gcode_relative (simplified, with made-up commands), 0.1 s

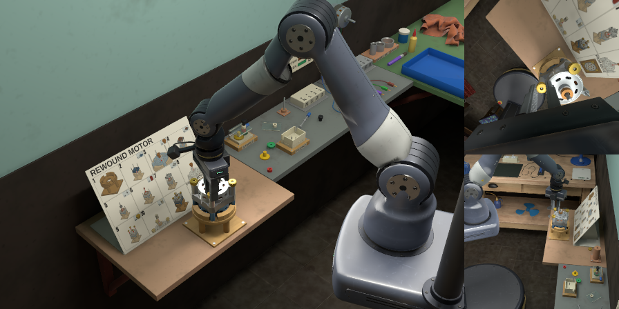R 505 -14 158, -1 0 -100, 71 -71 0, 19. Base. Camera 54 1064 1189, 27 -74 -62, -94 -34 -1

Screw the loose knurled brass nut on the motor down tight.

G91 G1 X0.0 Y0.0 Z0.0 A0.0 B0.0 C-10.9 S9.0
